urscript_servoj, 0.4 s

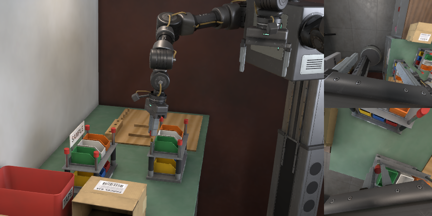R joints 85 2 -111 72 -66 -4 -21, 573 -53 202, 10 0 -99, 3 -100 0, 18. L joints 152 49 -133 125 -76 35 -156, 400 370 545, 0 0 -100, 76 -65 0, 110. Torso joints 915. Base. Camera 1140 1410 840, -36 -87 -33, -93 37 4
servoj([1.4754, 0.0431, -1.9398, 1.2527, -1.1530, -0.0752, -0.3735]) # right
rq_move(214) # right
servoj([2.6525, 0.8543, -2.3251, 2.1740, -1.3337, 0.6099, -2.7145]) # left
rq_move(0) # left
set_torso([0.915])
set_base([0.000, 0.000, 0.0000])

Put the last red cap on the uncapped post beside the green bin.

servoj([1.4462, 0.0341, -1.9535, 1.2218, -1.1289, -0.0875, -0.3927]) # right
rq_move(255) # right
servoj([2.6530, 0.8554, -2.3256, 2.1741, -1.3342, 0.6098, -2.7155]) # left
set_base([0.000, 0.000, -0.0003])
